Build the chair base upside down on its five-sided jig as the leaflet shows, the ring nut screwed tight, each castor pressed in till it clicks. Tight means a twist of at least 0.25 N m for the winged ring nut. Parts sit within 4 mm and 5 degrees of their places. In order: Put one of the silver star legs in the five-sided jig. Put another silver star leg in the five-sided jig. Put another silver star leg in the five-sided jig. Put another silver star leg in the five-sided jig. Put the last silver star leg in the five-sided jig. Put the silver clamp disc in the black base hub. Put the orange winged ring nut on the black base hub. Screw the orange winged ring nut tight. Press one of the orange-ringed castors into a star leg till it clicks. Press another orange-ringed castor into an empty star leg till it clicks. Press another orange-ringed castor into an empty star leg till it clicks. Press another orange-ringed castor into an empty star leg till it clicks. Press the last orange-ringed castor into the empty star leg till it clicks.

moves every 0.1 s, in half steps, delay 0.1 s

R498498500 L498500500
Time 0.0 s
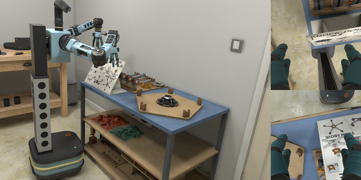C518 R462595695500600500450500587112t519434631i519566631m481566631r481434631e446572628 L420577791500600500550500413112t519566631i519434631m481434631r481566631e359550828

B500500496
B500499485
B499498470
R498500498 L498498498 B498497455
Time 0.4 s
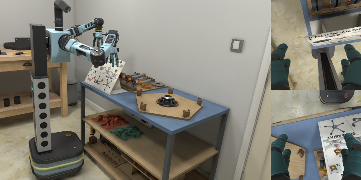C518 R462595692500600500453500588112t519434631i519566631m481566631r481434631e445572627 L422577789500600500547500412112t519566631i519434631m481434631r481566631e361550828

B498496442
B498496433
B498495427
B497495424
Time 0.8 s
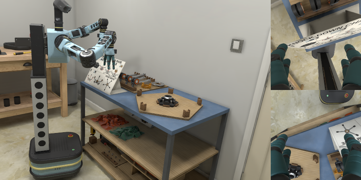C518 R458595670500600500468500595112t519434631i519566631m481566631r481434631e431572610 L435577772500600500532500405112t519566631i519434631m481434631r481566631e380550822

B497495425
B498496430
B498496438
B498497449
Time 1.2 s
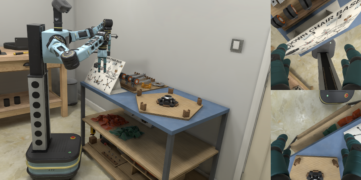C518 R448595645500600500489500599112t519434631i519566631m481566631r481434631e409572592 L446577750500600500511500401112t519566631i519434631m481434631r481566631e404550810

B499498462
B500499477
B500499489
B501500489
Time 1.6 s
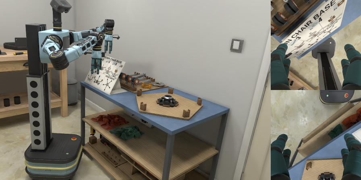C518 R441595635500600500498500600112t519434631i519566631m481566631r481434631e395572584 L450577739500600500502500400112t519566631i519434631m481434631r481566631e415550801

B502500476
B503500459
B503500446
B504501436
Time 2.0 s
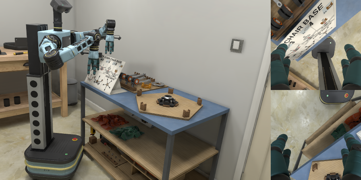C518 R436595627499600500507500600112t519434631i519566631m481566631r481434631e388572581 L454577730500600500493500400112t519566631i519434631m481434631r481566631e423550796

B505501428
B506501424
B506500424
B505500428
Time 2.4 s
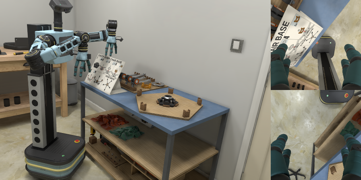C518 R421595610500600500527500596112t519434631i519566631m481566631r481434631e365572575 L459577707500600500473500404112t519566631i519434631m481434631r481566631e442550779

B504500435
B504501445
B503501457
B502500472
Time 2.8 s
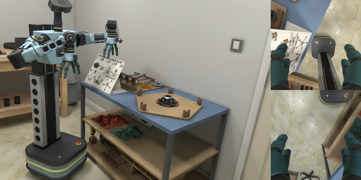C518 R405595597500600500544500590112t519434631i519566631m481566631r481434631e342572573 L460577686500600501456500410112t519566631i519434631m481434631r481566631e456550759

hold
hold
hold
hold
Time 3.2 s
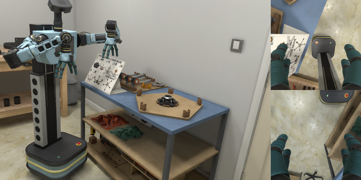C518 R402595595500600500547500588112t519434631i519566631m481566631r481434631e336572574 L460577682500600500453500412112t519566631i519434631m481434631r481566631e460550753

hold
hold
E502500
E515501
E541503
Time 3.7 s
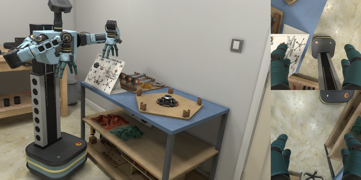C518 R402595595500600500547500588112t519434631i519566631m481566631r481434631e337572574 L460577682500600500453500412112t519566631i519434631m481434631r481566631e460550754

E574505
E607508
E633510
E649511
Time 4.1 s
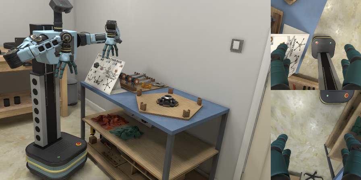C518 R402595596500600500547500588112t519434631i519566631m481566631r481434631e337572574 L460577682500600500453500412112t519566631i519434631m481434631r481566631e460550754

E653511
E646511
E627509
E598507
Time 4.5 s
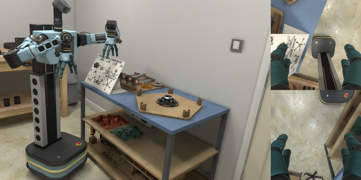C518 R402595596500600500547500588112t519434631i519566631m481566631r481434631e337572574 L460577682500600500453500412112t519566631i519434631m481434631r481566631e460550754

E562504
hold
hold
hold
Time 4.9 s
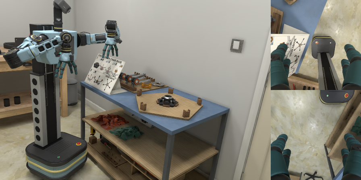C518 R402595596500600500547500588112t519434631i519566631m481566631r481434631e337572574 L460577682500600500453500412112t519566631i519434631m481434631r481566631e460550754

hold
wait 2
R497498501 L503500514500498500500e497494516
R496498500e498490499 L506502531500494500500
R492498499 L517506562500486500500
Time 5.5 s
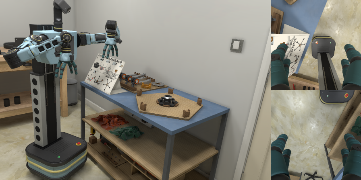C518 R402595595500600500547500588112t519434631i519566631m481566631r481434631e336572574 L460577683500600500454500411112t519566631i519434631m481434631r481566631e459550754

R488498497 L524510594500480500500
R485496494 L533514628500472500500
R484496493 L540518653500466500500
R479494489 L544520670500462500500
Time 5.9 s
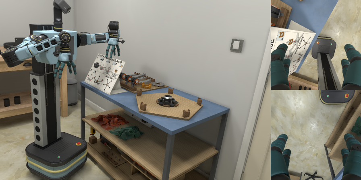C518 R401595594500600500547500588112t519434631i519566631m481566631r481434631e334570573 L464579698500600500464500407112t519566631i519434631m481434631r481566631e457551766

R476494485 L543520676502460501500
R472494484 L541520680502460501500
R469494480 L539520681502460501500
R468494479 L538520683503460499500
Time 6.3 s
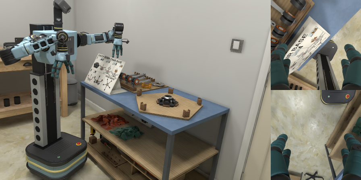C518 R397594592500600500547500588112t519434631i519566631m481566631r481434631e330568573 L471582725500600499485499401112t519566631i519434631m481434631r481566631e445555789

R466494478 L536524682503460499500
R465494476 L533532680503460499500
R463494475 L530544675503460499500e404508560
R461494474 L528558671503462499500
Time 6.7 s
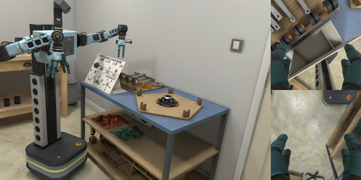C518 R392593588500600500547500588112t519434631i519566631m481566631r481434631e322564574 L477587754500600499507499400112t519566631i519434631m481434631r481566631e428556804

R459494473 L526572666503462499500
R461492474 L524584664503464499500
R461492474 L523590663503464499500
R463492475 L521592662503464499500e454502515
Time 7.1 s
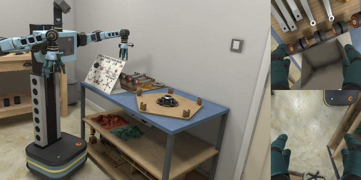C518 R386592584500600501547500588112t519434631i519566631m481566631r481434631e314559576 L482598780500600499527499404112t519566631i519434631m481434631r481566631e414557810

R463494475 L516592662503464499500e470502509
R464494478 L515594661503464497500e482504505
R466494478 L515594661503464497500e499506502
R468494479 L512592658503466497500
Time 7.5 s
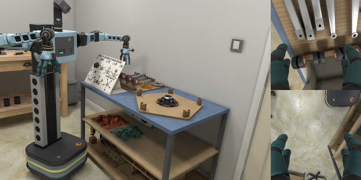C518 R381591580500600500547500588112t519434631i519566631m481566631r481434631e307553579 L485613805499600499546499411112t519566631i519434631m481434631r481566631e409557812

R469494480 L510588651503468497500
R473496482 L508580637503470497500
R476496485 L507572619503474497500
R481498488 L506562592503480497500
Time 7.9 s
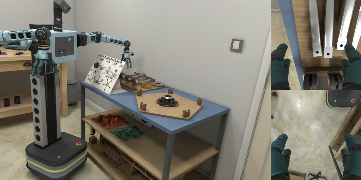C518 R376590577500600500547500588112t519434631i519566631m481566631r481434631e302549583 L486627828500600498561499420112t519566631i519434631m481434631r481566631e412558811

R483498488 L503552567505486498500
R488498493 L501538542
R490498493 L501526522
L500514509503498499500
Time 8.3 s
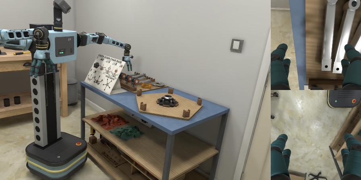C518 R374590576500600500547500588112t519434631i519566631m481566631r481434631e299547585 L487635839500600500567500425112t519566631i519434631m481434631r481566631e419560809

hold
hold
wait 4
R496500500 L496496498
hold
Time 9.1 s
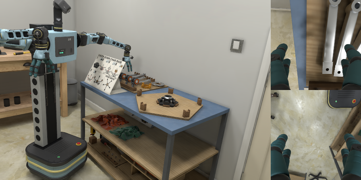C518 R374590575500600500547500588112t519434631i519566631m481566631r481434631e299547585 L487637839500600501567500426112t519566631i519434631m481434631r481566631e420560808

hold
hold
hold
L498502499
L498508499
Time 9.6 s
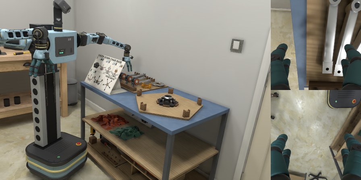C518 R373590576500600500547500588112t519434631i519566631m481566631r481434631e299546585 L487636839500600501567500426112t519566631i519434631m481434631r481566631e420560808

L496520500
L496532500
L496546500
L498554499498500499500
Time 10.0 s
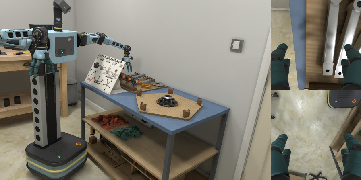C518 R373590576500600500547500588112t519434631i519566631m481566631r481434631e299546585 L487639839500600500567500426112t519566631i519434631m481434631r481566631e421560808

L498556499
L497554501501500498500
L497546501
L497536501
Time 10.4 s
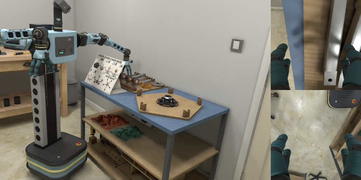C518 R373590576500600500547500588112t519434631i519566631m481566631r481434631e299546585 L487648839500600500567499426112t519566631i519434631m481434631r481566631e425562806

L500526500
L500516500
hold
L497504501
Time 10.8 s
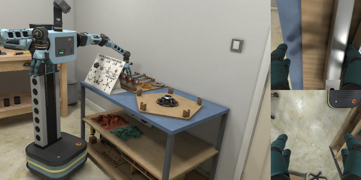C518 R373590575500600500547500588112t519434631i519566631m481566631r481434631e299546585 L487653839501600500567499426112t519566631i519434631m481434631r481566631e428563804

hold
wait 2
Li500505500m500505500
hold
Li500510500m500510500
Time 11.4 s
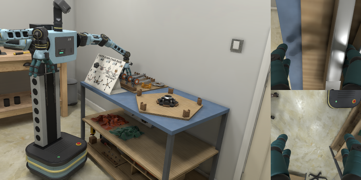C518 R373590575500600500547500588112t519434631i519566631m481566631r481434631e299546585 L487654839501600500567499426112t519566631i519435631m481435631r481567631e428564804

Li500512500m500512500
Li500511500m500511500
Li500511499m500511499
Li500511499m500511499
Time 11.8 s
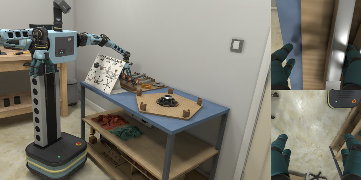C518 R373590575500600500547500588112t519434631i519566631m481566631r481434631e299546585 L487654839501600500567499426103t519567631i519447631m481447631r481567631e428564804

Li500512500m500512500
Li500513500m500513500
Li500513500m500513500
Li500512500m500512500
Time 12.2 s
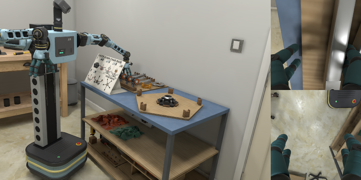C518 R373590575500600500547500588112t519434631i519566631m481566631r481434631e299546585 L487654839501600500567499426091t519567631i519460631m481460631r481567631e428564804

Li500512500m500512500
Li500512500m500512500
L497498501i500512500m500512500
L497492501t500498501i500503500m500503500r500497501
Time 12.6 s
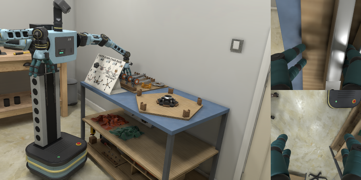C518 R373590575500600500547500588112t519434631i519566631m481566631r481434631e299546585 L487654839501600500567499426077t519567631i519473631m481473631r481567631e428564804

L497482501t500493502i500505498m500505498r500489503
L497468501
L498448499t500492502i500505498m500505498r500488503
L498432499t500494501i500505499m500505499r500490502
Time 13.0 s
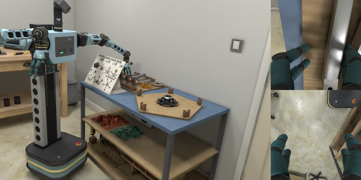C518 R374590576500600500547500588112t519434631i519566631m481566631r481434631e299546585 L487652839501600500567500426065t519562632i519480630m481480630r481561633e426563805

R496500498 L496422498t500494501i500506499m500506499r500490502
L497422501t500494500i500506498m500506498r500491501e467490516
L497434501t500494500i500507498m500507498r500491500e474498510
L497450501t500498497i500498502m500498502r500502496
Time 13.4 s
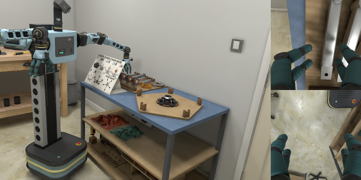C518 R373590575500600500547500588112t519434631i519566631m481566631r481434631e299546585 L487641839501600501567500426052t519554634i519486629m481486629r481550635e421560808

L498470499t500496497i500496503m500496503r500501496
Lt500494498r500499497
Lt500490500r500492499
Lt500488500i500499501m500499501r500489500
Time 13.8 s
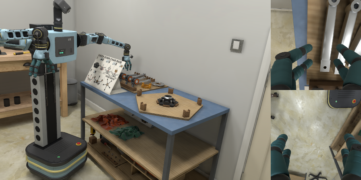C518 R373590575500600500547500588112t519434631i519566631m481566631r481434631e299546585 L487634839501600501567500426047t519548631i519485630m481485630r481548631e418560809

Lt500488500r500488500
Lt500489500r500489500
Lt500488500r500488500
Lt500488500r500488500
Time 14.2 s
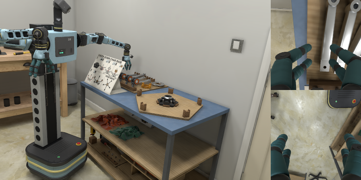C518 R373590575500600500547500588112t519434631i519566631m481566631r481434631e299546585 L487634839501600500567500426035t519535631i519484631m481484631r481536631e418560809

Lt500488500r500488500
Lt500489500r500487500
Lt500494498i500510497m500510497r500490497
Lt500487494i500522490m500522490r500479491
